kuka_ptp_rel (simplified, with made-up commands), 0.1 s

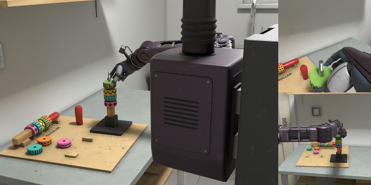R joints 93 80 -98 89 72 -35 78, 570 -427 198, 45 46 -77, 72 -69 0, 36, tips 13 5 104, 13 71 105, 5 38 53, -9 35 47, -18 35 43. Torso joints 661. Base. Camera -188 607 541, 50 -82 -29, -86 -51 -2

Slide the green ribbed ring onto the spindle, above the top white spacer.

GRIP(37.0)
SET_middle({middle_x 0.0, middle_y -1.0, middle_z 2.6})
SET_ring({ring_x 0.0, ring_y -0.5, ring_z 1.0})
SET_little({little_x 0.0, little_y -1.0, little_z 1.6})
